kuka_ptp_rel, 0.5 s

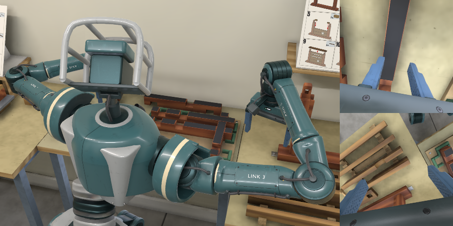R joints 133 75 -96 119 -61 115 -131, 310 -333 233, 0 0 -100, 0 100 0, 110. L joints 88 85 -82 122 -87 95 54, 346 372 62, 1 -1 -100, 29 -96 1, 43. Torso joints 255. Base. Camera -558 -625 948, 65 48 -58, 58 -81 -2

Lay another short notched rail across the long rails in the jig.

L: PTP_REL {A1 -0.41, A2 1.56, A3 -0.07, A4 -0.05, A5 -0.11, A6 -0.63, A7 0.42}
